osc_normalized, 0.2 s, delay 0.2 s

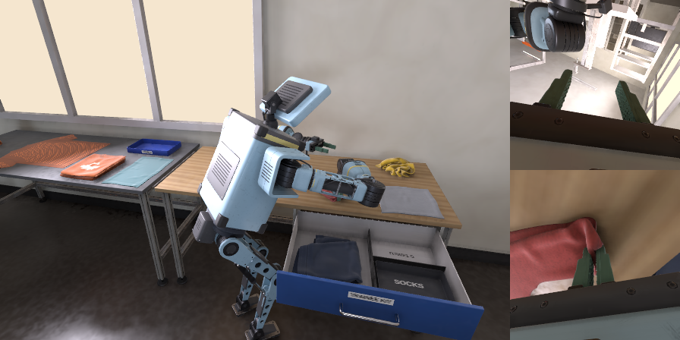R 472 -99 197, 0 15 -99, 1 -99 -15, 6. L 491 28 430, 36 -93 0, 93 36 -1, 65. Base. Camera -472 -1144 1031, 36 82 -44, 91 -42 -3

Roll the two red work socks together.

[0.004, 0.003, 0.094, 0.001, 0.025, -0.104, 0.87, 0.000, 0.000, 0.000, 0.000, 0.000, 0.000, -0.18, 0.000, 0.000, 0.000]
